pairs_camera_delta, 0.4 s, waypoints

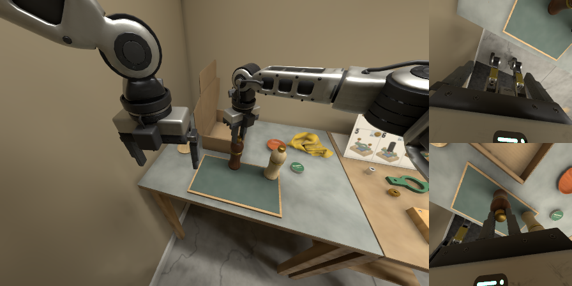R 85 -18 517, 0 74 67, 86 -35 38, 24. L -101 39 312, 0 74 67, 100 5 -5, 110. Base. Camera 507, 0 -74 -67

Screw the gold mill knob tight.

R: position x=+0 y=+2 z=+2 rotation rx=+0.0 ry=+29.9 rz=+27.2 grip=-23 | L: position x=+0 y=+0 z=+0 | base forward=+0 left=+0 turn_left=+0.0
